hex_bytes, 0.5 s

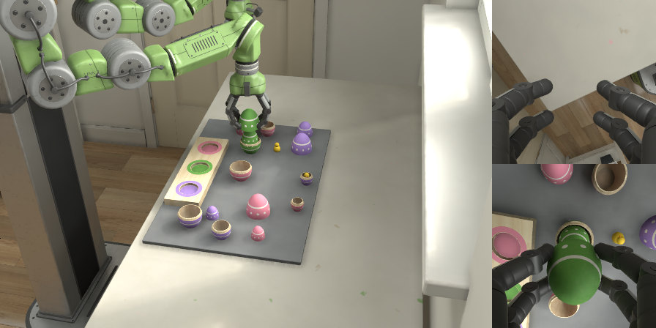R -21 835 1400, 0 100 0, 100 0 -3, 37, tips 19 -26 146, 18 27 146, -18 27 146, -18 -27 146. L -44 790 1806, 0 100 0, -68 0 -74, 43, tips 18 30 147, 18 -29 146, -18 -29 146, -18 29 146. Base. Camera 946, -2 57 82, 100 3 0

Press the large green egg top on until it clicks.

874804904800800800D1B800800800800800800800800800800800800800800800800800800A6D800800800800800800800800800800800800800800800
